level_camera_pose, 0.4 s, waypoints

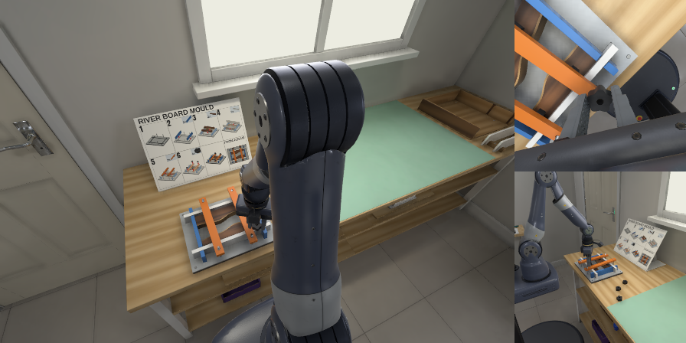R -1 639 399, 1 100 1, 99 0 -16, 31. Base. Camera 1524, 0 71 71, 100 0 0
R500660350501600501599500484031 B500500500

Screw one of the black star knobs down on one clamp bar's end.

R496662346500600501600500501001
